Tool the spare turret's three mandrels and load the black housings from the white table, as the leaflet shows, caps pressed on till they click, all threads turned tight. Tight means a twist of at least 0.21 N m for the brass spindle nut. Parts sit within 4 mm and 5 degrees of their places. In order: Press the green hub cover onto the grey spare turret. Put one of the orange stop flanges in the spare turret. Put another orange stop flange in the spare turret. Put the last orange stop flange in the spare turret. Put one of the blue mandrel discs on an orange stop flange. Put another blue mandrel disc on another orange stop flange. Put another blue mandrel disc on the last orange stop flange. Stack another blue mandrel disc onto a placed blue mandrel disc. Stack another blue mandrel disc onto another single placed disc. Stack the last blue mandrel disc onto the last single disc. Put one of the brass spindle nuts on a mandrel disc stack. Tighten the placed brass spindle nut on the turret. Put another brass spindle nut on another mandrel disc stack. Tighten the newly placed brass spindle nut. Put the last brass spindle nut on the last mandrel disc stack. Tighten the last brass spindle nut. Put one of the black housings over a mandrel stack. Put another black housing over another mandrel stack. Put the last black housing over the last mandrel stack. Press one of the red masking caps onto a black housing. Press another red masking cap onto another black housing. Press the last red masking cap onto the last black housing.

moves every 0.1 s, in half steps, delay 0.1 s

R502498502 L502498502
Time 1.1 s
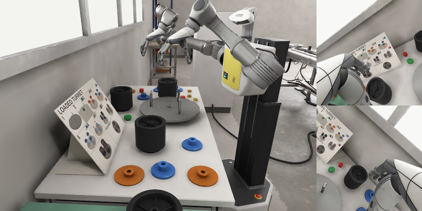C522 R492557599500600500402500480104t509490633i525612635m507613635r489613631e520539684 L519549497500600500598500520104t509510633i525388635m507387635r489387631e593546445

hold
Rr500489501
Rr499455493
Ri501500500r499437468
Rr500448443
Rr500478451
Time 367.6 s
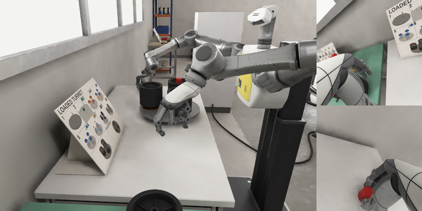C522 R466635665500600500428500570025t515528634i525569635m507570635r489544570e559543668 L513583409500600500587500550071t512492634i526406635m507406636r489456571e621521395

Rt504537486i498482494m499482492r500500497
Rt504537485m499482492r500500497
Rt504537485i497482493m500482492r500500497
Rt504536485r500500497
R502496502t504535486r500501497
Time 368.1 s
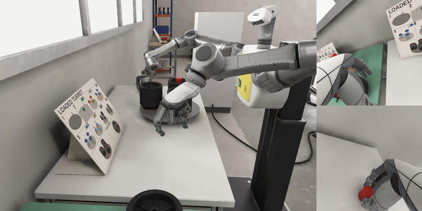C522 R466635665500600500428500570024t515529634i525569635m506569635r489544565e559543668 L513583409500600500587500550071t512492634i526406635m507406636r489456571e621521395

R502470500t503534487i498482494m500483493r500501497
R504438498t503534487i498483494r500501497
R509408488500498500500t503533487
R515396477500494500500t503532488i497484495m499483493r500501498
R522396459500490500500t503531489m499484493
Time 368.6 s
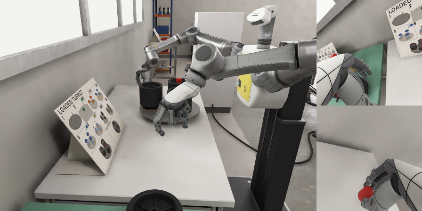C522 R468619663500600500427500568024t515529634i526569635m507570636r489545561e564535670 L513583409500600500587500550071t512492634i526406635m507406636r489456571e621521395

R529408443500488500500t503530489i497485495r500501499
R538426426500484500500t503530489e520452497
R544442412500482498500t503529490
R549458404500480498500t503529490m499485494
R551468400500478498500t503529490
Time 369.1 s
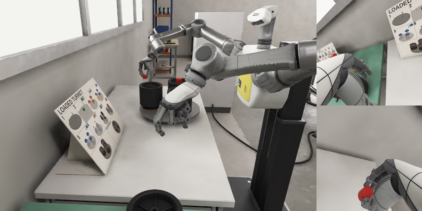C522 R477601643499600501418499557024t515529634i526569635m507570636r489546560e571523671 L513583409500600500587500550071t512492634i526406635m507406636r489456571e621522395

R553476398500478498500t503528490
R553478398498480498500t503528490
R551478398498478498500t503529490
R553478398498478498500t503529490e487476477
R553478398498478498500t503530489m499484493e483474471
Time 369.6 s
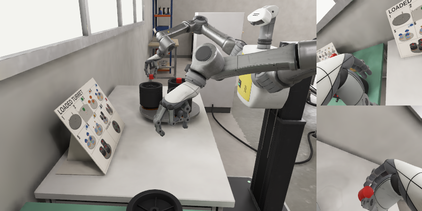C522 R490595617499600501409499541024t515529634i526569635m507570636r489546560e571517668 L512583409500600500587500550071t512492634i526406635m507406636r489456571e621522395

R553478396500478498500t503530489
R553480398500478498500t503529489
R551478400498478500500t503530489
R551478400498478500500t503530489
R553478400500478498500t503530489e472472451
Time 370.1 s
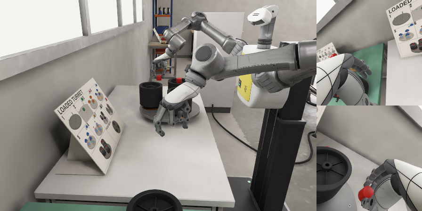C522 R503590590499600501402499522024t515529634i526569635m506570636r489546560e565511659 L512583409500600500587500550071t512492634i526406635m507406636r489456571e621522395

R553478400500480498500t503530489e471472447
R553478400498480500500t503530489e471474443
R553478402498478500500t503530489e473476441
R553478404498478500500t503530489e475476437
R553478402498478498500t503530489i497484494e473478431
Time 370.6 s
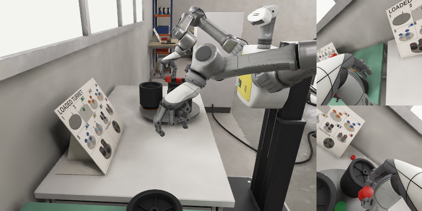C522 R516584564499600500400499503024t515529634i526569635m506570636r489546560e558504644 L513583409500600500587500550071t512492634i526406635m507406636r489456571e621522395

R551480402500478498500t503530489e474478427
R551482402500480500500t503530489
R548490408498480500500t503530489
R535510438498486500500t503531489
R519530471t503531488
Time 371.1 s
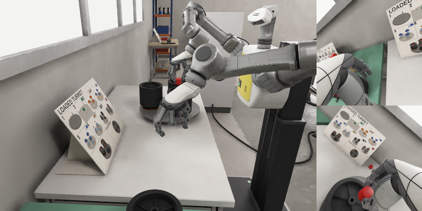C522 R528582540500600501401500486024t515529634i526569635m506570635r489546560e552499625 L513583409500600500587500550071t512492634i526406635m507406636r489456571e621522395

R506526494498498500500t503531488
R502510502t503531489
Rt502531488i497483494m500483493
Rt502531488
R504500502t502531489
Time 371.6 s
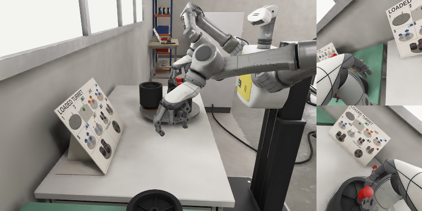C522 R528586539500600500401500485024t515529634i525569635m507570635r489546560e550501623 L513583409500600500587500550071t512492634i526406635m507406636r489456571e621521395

R504512506t502531488m499484493
R506526508t502531488
R506530508t502531488
R504526504t502531488i498483494
R502520502t502532488
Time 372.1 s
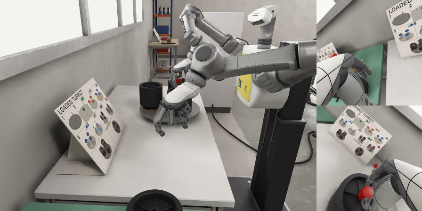C522 R529591540500600500401500485024t515529634i525569635m506570635r489546560e548503623 L512583409500600500587500550071t512492634i526406635m507406636r489456571e621522395

R502518500t502532488m500483493
R504518502t502532488e494506494
R504520502t502532488e492508494
R502520502500500498500t503532488e492510494
Rt503533488
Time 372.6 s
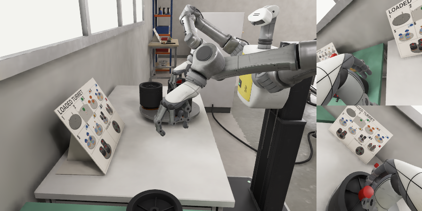C522 R529593540499600500401499485024t515529634i526569635m507569635r489546560e548504622 L513583409500600500587500550071t512492634i526406635m507406636r489456571e620522395

R504510502t504533488
R504502502t504534487m498483493
R504494502t504534487
R504488502t504534487
R504488502t504534487i497483494
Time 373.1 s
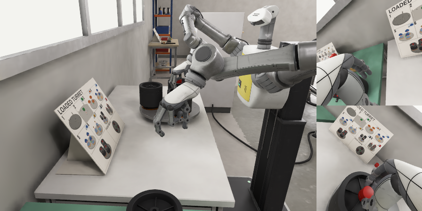C522 R529593540500600500401500485024t515529634i526569635m505569635r489546560e548504622 L512583409500600500587500550071t512492634i526406635m507406636r489456571e621522395

Rt503534487
Rt503534487
Rt503534487
Rt502526492i498487496m501487495 L500498506t500497500i500503500m500502500
R502502502t501509498i499496499m500496499 L493502528500504500500i500502500m500501500
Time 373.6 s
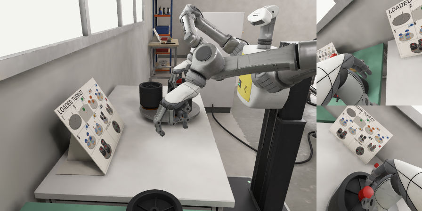C522 R529592540500600500401500485024t515529634i526569635m506569635r489546560e548503622 L512583409500600500587500550070t512492634i526406635m507406636r489456571e620522395

R502506502t500499500i500501500m499500500 L483506555500508500500t501491500i499505500m500504499r500500499
Rm499500500 L472510581500512500500t500499500i500502500m500501500r500500501
Ri500501500m500501500 L463512596500516500500t500497500i500503500m500502500r500500501
R502496502t500500499 L463514602500518500500t500502500i500500501
R502488502t500498500i500503500m500503500 L463514602500516500500
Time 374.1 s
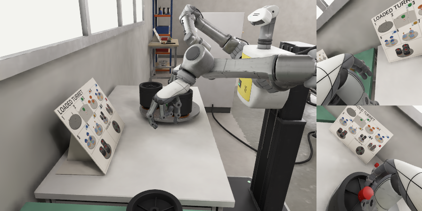C522 R529593540500600500401500485029t515526634i526571635m505571636r489546560e548504622 L505586429500600500592500540061t512487634i526410635m507409635r489456571e604536391

R502464506t499495500i500507500m500507499r500499503 L463512602500516500500i500499500
R501444518500502500500t499492500i500510500m501510499r500498506 L463512604500518500500e397568517
R495454558500510500500t499491500i500511500m501511500r500497507 L463512604500518502500
R489476596500518500500t499491500i499511500m501511500r500499506 L463512604500516502500
R486492617500522500500t499493500i499509500m501509500r500500505e544506594 L463514606500516500500
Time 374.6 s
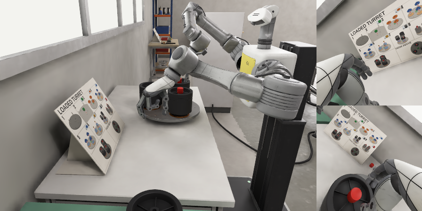C522 R527584550500600500400500492053t513516634i526585635m506585635r489543568e555501634 L494590456500600500597500526063t512488634i526410635m507409635r489456572e578554396

R486494619500524500500e550508593 L463514604500516500500
R486494615500524498500r500500502e552514591 L463512600500516500500
R487494613500524498500e556518587 L463512600500516500500
R486494615502522500500e560520583 L463514600500516502500
R486494619502522500500e564524579 L463514602502516502500
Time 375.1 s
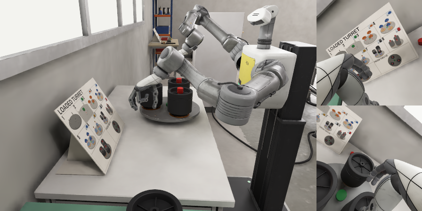C522 R523582581500600499401500513062t512511634i525590635m507590635r489544571e570504658 L484594482500600499599500512063t512488634i526410635m507409635r489456572e555564411

R486492617502524500500 L463512602502516502500
R486492615502524500500 L463512602500518500500
R487492613502522500500 L463514600500518502500
R486494615502522500500 L463514600502516502500
R486494615502524500500e564526547 L461514598502516502500
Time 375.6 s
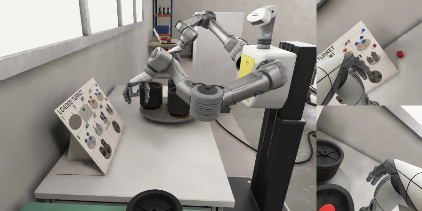C522 R519581611500600499405501533062t512511634i525590635m507590635r489544571e589512676 L474598509501600499600499496063t512488634i526410635m507409635r489456572e539569431

R486492615500524500500e560522537 L457512596502516502500
R485490613500524500500 L448514590500516502500
R485492613502522502500 L436514583502516502500
R485494611502522502500 L425514570502518502500e468498581
R487492611502524500500 L415514560502518502500e472492581
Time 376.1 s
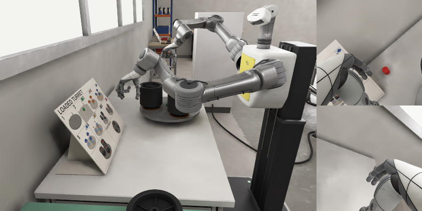C522 R515580642500600499414501551062t512511634i525590635m507590635r489544571e604519685 L459602533501600499598499481063t512488634i526410635m507409635r489456572e528570453

R487490611502524500500 L409516550502516502500
R487490611502522500500 L410524542504514504500
R487492611502522500500 L422546532502512504500
R485490611502524502500 L439566523502510504500
R485492611502524502500 L466564508
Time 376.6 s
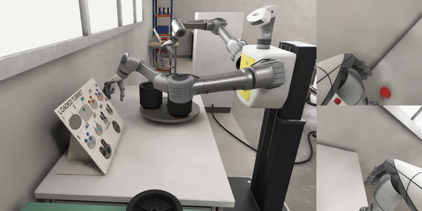C522 R511578672501600499427501568062t512511634i525590635m507590635r489544571e611523688 L438612545502600499595498468063t512488634i526409635m507409635r489456572e524571474

R487492609502522500500e496500500 L488552497
R487494609502522500500e488496497 L498530492
R487498601504520502500 L502510496502500502500
R491520570504514502500
R496534534502508502500 L502498498
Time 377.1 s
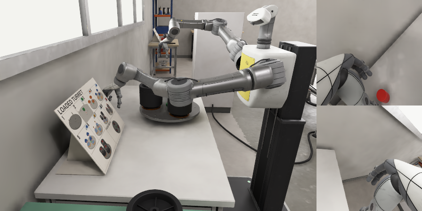C522 R507579699501600499440501580062t512511634i525590635m507590635r489544571e610524688 L436619545500600500595500468063t512488634i526409635m507409635r489456572e525576475

R500526508
hold
hold
R502496496
hold
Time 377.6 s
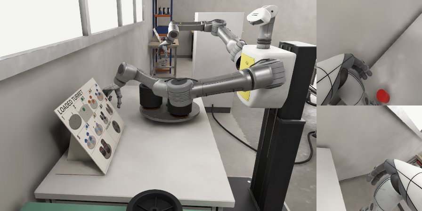C522 R507583700500600500441500581062t512511634i525590635m507590635r489544571e610525688 L436619545500600500595500468063t512488634i526409635m507409635r489456572e525576475

hold
hold
R500496494
hold
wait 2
L504518496t500498500i500502500m500502500
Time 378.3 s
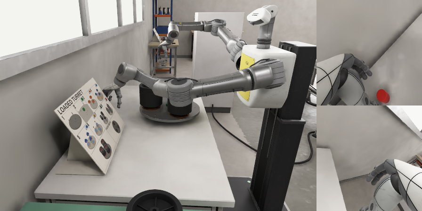C522 R507583700500600500441500581062t512511634i525590635m507590635r489544571e610525688 L436619545500600500595500468063t512488634i526409635m507409635r489456572e525576475

L506540494t501495500i500505500m500505500
L506558494t501492500i500508500m500508500
L504560494t502490500i500510500m500510500
L504554496t502490500i500511500m500511500
L504538498t502490500i500511500m500511500e504516508
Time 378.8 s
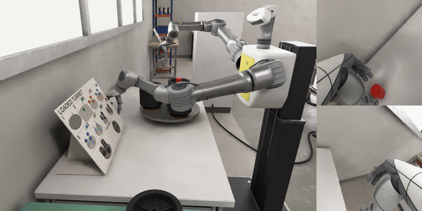C522 R507583700500600500441500581062t512511634i525590635m507590635r489544571e610525688 L436631545500600500595500468043t514479634i526420636m507420635r489456572e526583475

L504520498t501491500i500511500m500511500
Lt501491500i500506500m500505500
Lt500501500i500501500m500501500
L502500496t501487496i499507498m500506497r500500498
Lt503473490i498514495m499514494r500500497
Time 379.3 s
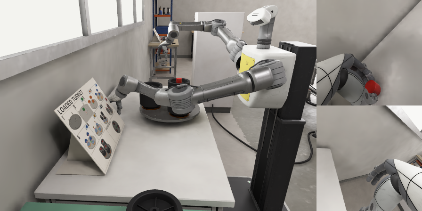C522 R507583700500600500441500581062t512511634i525590635m507590635r489544571e610525688 L436635545500600500595500468028t515472635i526428636m507428636r489456571e526584475

Lt504464485i497519493m499517492r500500497
Lt504465486r500500497
Lt504465485i497520493m499518492r500500497
Lt504465486r500500497
L502494498t504465486r500500497
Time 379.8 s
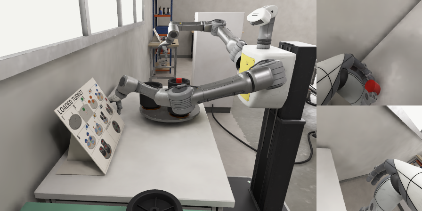C522 R507583700500600500441500581062t512511634i525590635m507590635r489544571e610525688 L436635544500600500595500468023t515469634i526430635m506430635r489456566e526584475

L502468498t504465486r500499497
L504438498t503466486m500517493r500499497
L506410498t503466486m500516493r500499497
L510394502500502500500t503467487i496519494
L520388507500504500500t503467487r500499498
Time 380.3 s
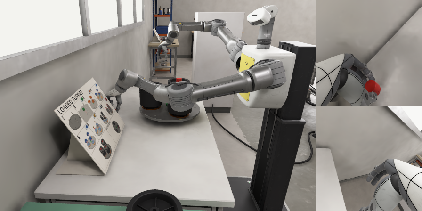C522 R507583700500600500441500581062t512511634i525590635m507590635r489544571e610525688 L437622545500600500595500468024t515470634i527430635m506431635r489455562e525576473

L530390509500506500500t503468488e492440492
L547400516500510498500t503468488m500515494
L561408521500512498500t502469488i498519494
L575422530500514498500t502469488i498518494
L584434534500516498500t502469489
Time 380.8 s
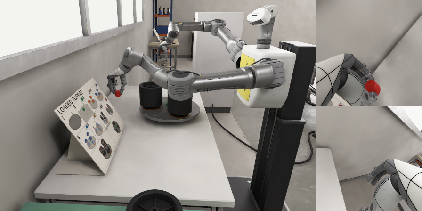C522 R507583700500600500441500581062t512511634i525590635m507590635r489544571e610525688 L448596549499600500592501461024t515470634i526430636m506431635r489454560e524564468

L594448537500520498500t502470489
L598460539500520498500t502470489m500514494e500482492
L602466541500520498500t502471489e500482496
L602468541500520498500t502471489i497517494
L600472539500520498500t502471489
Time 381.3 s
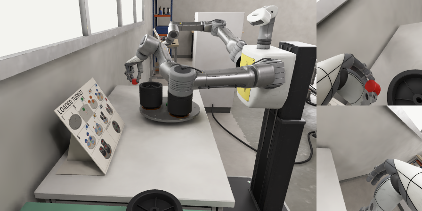C522 R507583700500600500441500581062t512511634i525590635m507590635r489544571e610525688 L472584559499600500584501446024t515470634i526430636m506430635r489454560e525560465

L594482537500520496500t502471489
L569506527500514496500t502470489i497518494
L537526514500508498500t502469489
L514526503t502469489
L504510498t502469489
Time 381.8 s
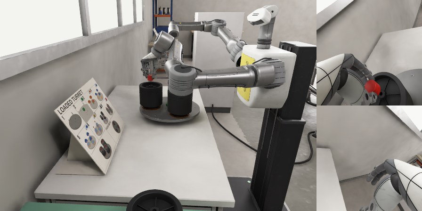C522 R507583700500600500441500581062t512511634i525590635m507590635r489544571e610525688 L489585566499600500577500436024t515470634i526430636m506431635r489454560e524562466

Lt501469489
Lt501469489
L502500498t501470489
L502514496t501470489
L502528494500500498500t501470489
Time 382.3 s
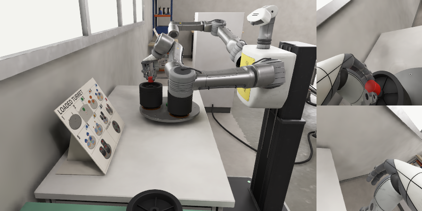C522 R507583700500600500441500581062t512511634i525590635m507590635r489544571e610525688 L489586566500600500577500436024t515470634i525430636m506431635r489454560e525563465

L502530496t501469488
L502524498t501469488
L502520498t501469488
L502520498t501469488
L502518498t501469488
